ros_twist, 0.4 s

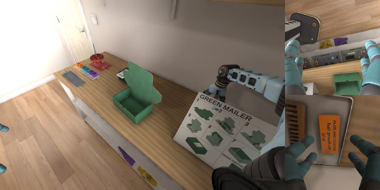R 432 -604 103, 0 0 -100, 80 59 0, 62, tips 19 -40 131, 19 39 131, -19 39 131, -19 -39 131. L 378 290 330, 0 0 -100, 96 26 0, 112, tips 19 66 131, 19 -67 131, -19 -67 131, -19 66 131. Base. Camera 128 -31 650, 66 -26 -71, -36 -93 0

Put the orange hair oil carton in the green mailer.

right_twist: {linear: {x: 0.001, y: -0.001, z: -0.047}, angular: {x: 0.00, y: 0.00, z: 0.00}}
right_gripper: {position: 0.063}
right_thumb: {thumb_x: 0.000, thumb_y: 0.000, thumb_z: 0.000}
right_index: {index_x: 0.000, index_y: 0.000, index_z: 0.000}
right_middle: {middle_x: 0.000, middle_y: 0.000, middle_z: 0.000}
right_ring: {ring_x: 0.000, ring_y: 0.000, ring_z: 0.000}
left_twist: {linear: {x: 0.002, y: 0.000, z: -0.001}, angular: {x: 0.00, y: 0.00, z: 0.00}}
left_gripper: {position: 0.112}
left_thumb: {thumb_x: 0.000, thumb_y: 0.000, thumb_z: 0.000}
left_index: {index_x: 0.000, index_y: 0.000, index_z: 0.000}
left_middle: {middle_x: 0.000, middle_y: 0.000, middle_z: 0.000}
left_ring: {ring_x: 0.000, ring_y: 0.000, ring_z: 0.000}
cmd_vel: {linear: {x: 0.000, y: 0.000}, angular: {z: 0.000}}
